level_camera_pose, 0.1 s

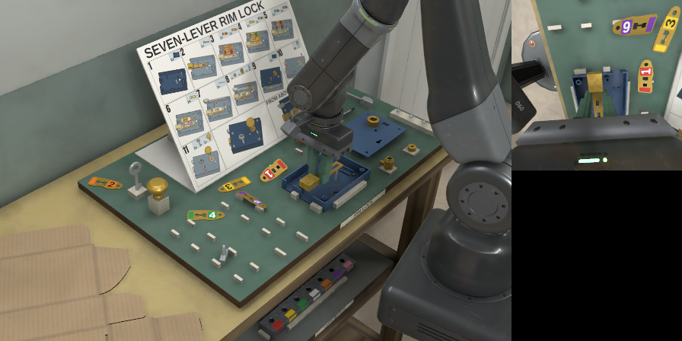R 140 803 1037, 0 100 0, -73 0 69, 17. Base. Camera 1694, 1 61 79, 100 -2 0
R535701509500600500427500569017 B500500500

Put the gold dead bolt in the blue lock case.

R535702509501600500427500568000
